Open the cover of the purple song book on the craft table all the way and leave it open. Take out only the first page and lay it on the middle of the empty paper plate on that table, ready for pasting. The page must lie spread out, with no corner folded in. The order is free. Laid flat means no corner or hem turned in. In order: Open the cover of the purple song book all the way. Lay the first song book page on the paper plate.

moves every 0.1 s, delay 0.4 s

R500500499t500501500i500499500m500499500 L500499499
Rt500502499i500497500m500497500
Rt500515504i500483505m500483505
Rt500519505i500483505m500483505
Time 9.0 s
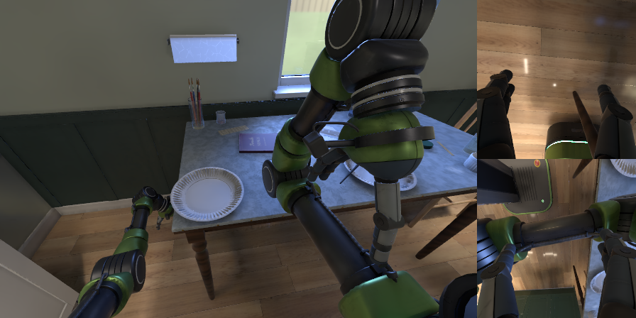C537 R539556295500600500485500599126t500425646i512573647m488573647e530581339 L418705388499600506599500515126t500575645i512426647m488426647e423630300

Rt500520504i500483504m500483504
R501499499t500514501i500483502m500483502
Rt500510500i500483502m500483502
Rt500509499i500483501m500483501
Rt500509499i500483500m500483500
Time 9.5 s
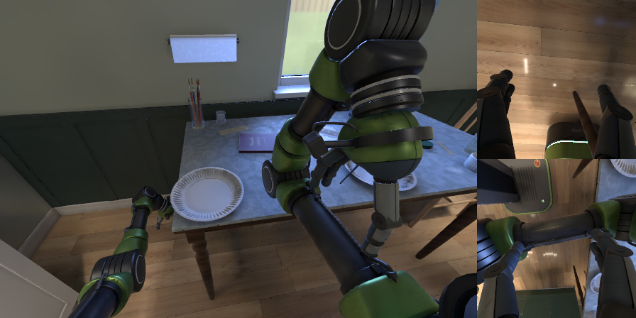C537 R539556295500600499485501599096t500444650i512557651m488557651e530581339 L418706388499600506599500515126t500575645i512426647m488426647e423630300

Rt500509498i500483499m500483499
Rt500508498i500483498m500483498
Rt500508497i500484497m500484497
Ri500484496m500484496
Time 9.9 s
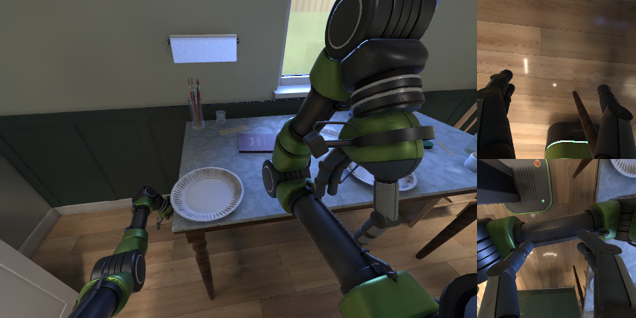C537 R539556295500600499485501599063t500456649i512536653m488536653e530581339 L418705388499600506599500515126t500575645i512426647m488426647e423630300

Ri500484495m500484495
Rt500501499i500485494m500485494
Ri500485494m500485494
Ri500486493m500486493
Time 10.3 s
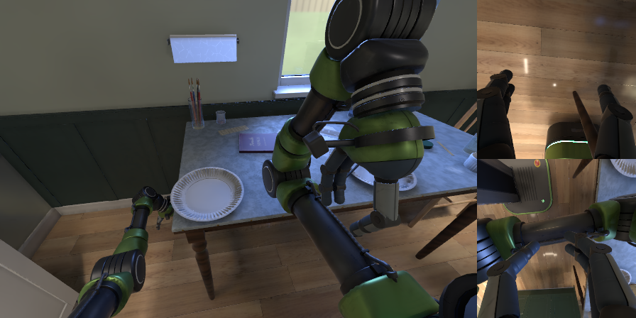C537 R539556295500600499485501599036t500466647i512518651m488518651e530581339 L418705388499600506599500515126t500575645i512426647m488426647e423630300

Ri500486492m500486492
R501500498i500488492m500488492
Ri500491493m500491493
Ri500494494m500494494
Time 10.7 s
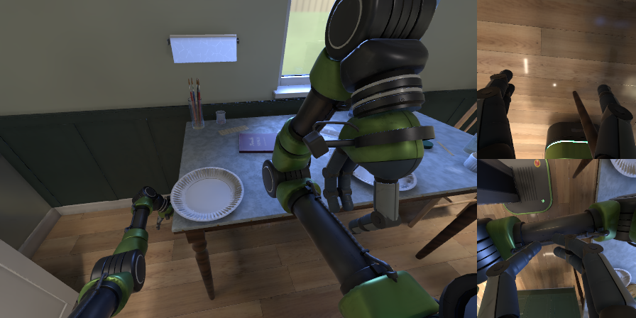C537 R539556295500600500485501599015t500467645i512500644m488500644e530581339 L418705388499600506599500515126t500575645i512426647m488426647e423630300

R500499499i500496495m500496495
R500499499i500497495m500497495
Ri500497495m500497495
Ri500497495m500497495
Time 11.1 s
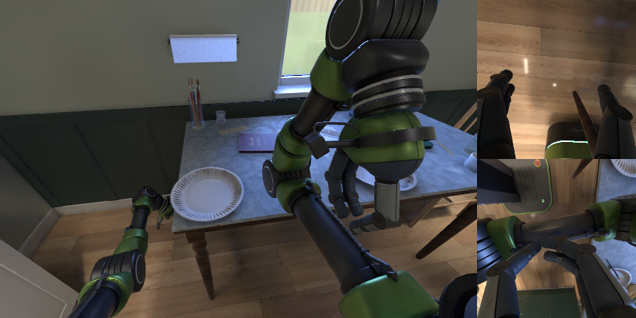C537 R539556295500600500485500599001t500467645i512486635m488486635e530581339 L418705388499600506599500515126t500575645i512426647m488426647e423630300

R501496499i500498495m500498495e500499500 L500495499e500495501
R501491499i500498495m500498495e500493500 L500490499e500490501
R500484499i500498495m500498495e500486500 L500483499e500483501
R500478499i500499495m500499495e500480500 L501477499e500477501
R500472499i500499495m500499495e500474500 L501471499e500474501
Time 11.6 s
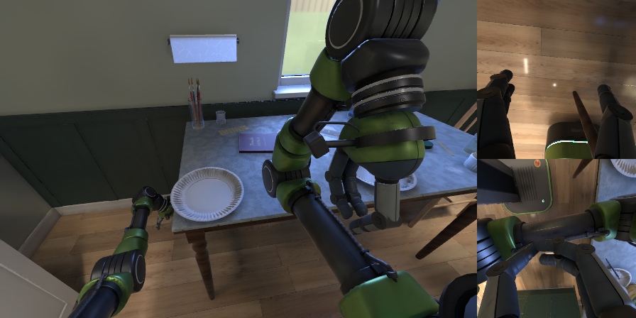C537 R539556295500600500485501599000t500467645i512481628m488481628e530581339 L418706388499600506599500515126t500575645i512426647m488426647e423630300

R501468499i500499495m500499495e500470501 L501467499e500473500
R501469499i500499495m500499495e501471500 L500469499e500473501
R501472499i500499495m500499495e500474500 L500471499e500473501
R500475499i500499495m500499495e500477500 L500474499e500472502
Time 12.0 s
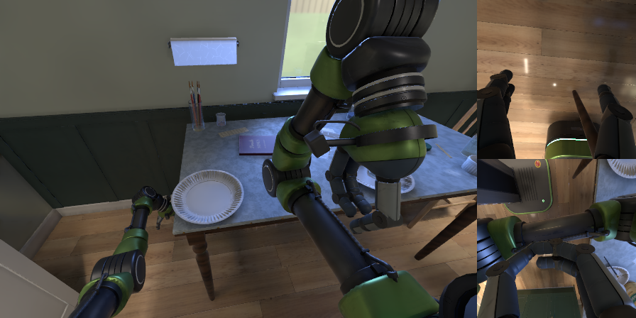C537 R543555292500600499484501599000t500467645i512479621m488479621e533580336 L420705383499600506599500516126t500575645i512426647m488426647e427630296

R500475499i500499495m500499495e500477500 L500473499e500472502
R500474499i500500495m500500495e500476500 L501473499e500472502
R500474499i500500495m500500495e500476500 L501473499e500472502
R501473499i500500495m500500495e500475500 L501473499e500472502
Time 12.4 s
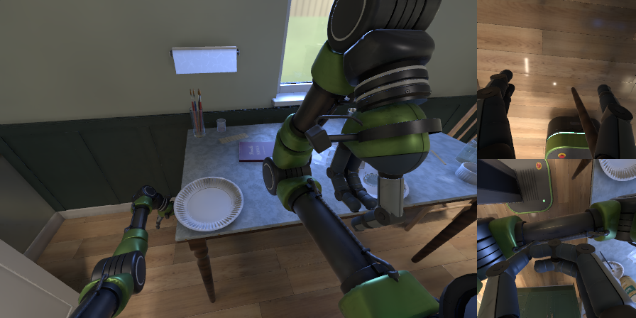C537 R540555294500600500484501599000t500467645i512478615m488478615e530580338 L418705386499600506599500516126t500575645i512426647m488426647e424632298

R501474499i500500495m500500495e501476500 L500474499e499471502
R501474499i500500495m500500495e501476500 L500473499e499471502
R500474498i500501495m500501495e500476500 L500473499e499471502
R500474498i500501495m500501495e500476500 L500473499e500471502
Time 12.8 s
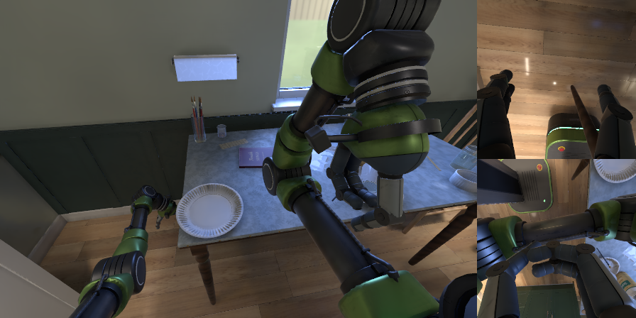C536 R542550297500600500482501598000t500467645i512477607m488477607e532574341 L419699386499600506598500518126t500575645i512426647m488426647e427625299

R500473499i500501495m500501495e500475500 L500473499e500471502
R501473499e501476500 L500473499e500471502
R501473499i500500499m500500499e501476500 L500472499e500471502
R501473499e500475500 L501472499e500471502
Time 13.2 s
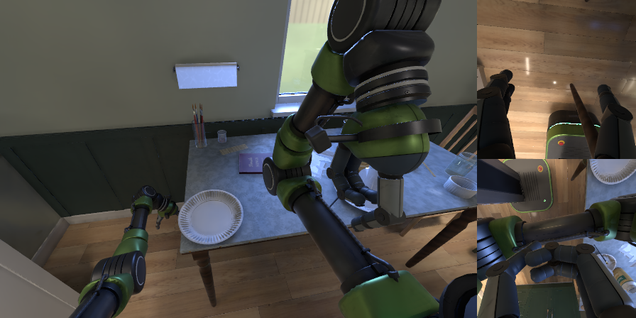C537 R544550295500600499485501599000t500467645i512478601m488478601e535574340 L423699388499600506599500516126t500575645i512426647m488426647e429626300

R500475499e500477500 L501474499e500470502
R500479499e500482499 L501478499e499469504
R500486499e500488499 L500484499e499475504
Le499484503
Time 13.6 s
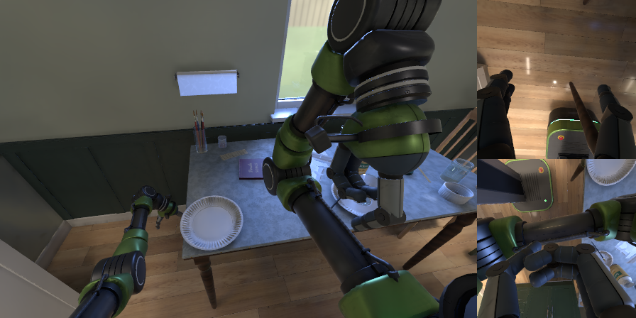C537 R541556297500600499483501599000t500467645i512478597m488478597e531581341 L418705388499600506599500517126t500575645i512426647m488426647e425632300

R501497499
hold
hold
hold
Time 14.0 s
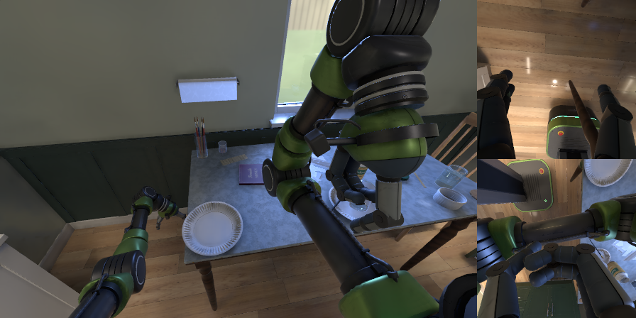C537 R542557296500600500485500599000t500467645i512478598m488478598e533582340 L421706389499600506599500515126t500575645i512426647m488426647e427631301

hold
R498500496496509505500 L497494500501496502500t500495500i500505500m500505500
R496502494491517509500 L494488501502492504500t500488500i500512500m500512500
R495503494488524513500 L491484502502490506500t500488500i500512500m500512500
R495505496487526514500 L491481503502489506500t500489500i500511500m500511500
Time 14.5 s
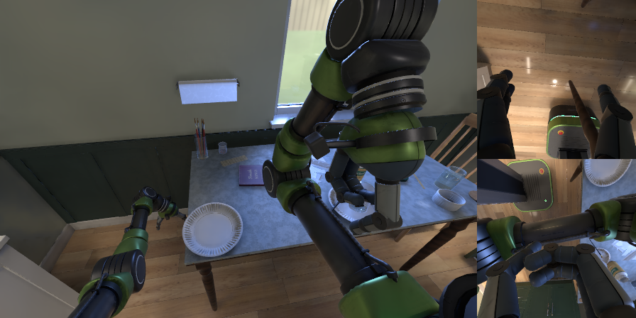C536 R543553298500600500483501599000t500467645i512478598m488478598e533578342 L420703388499600506599500517126t500575645i512426647m488426647e427628301

R494506501488527514500 L492481503502489506500t500489500i500511500m500511500
R492508506488527514500 L494480502503489505500t500489500i500511500m500511500
R491510513489527513500 L496479501503489504500t500489500i500511500m500511500
R490512520489527513500 L498478501504489504500t500489500i500511500m500511500
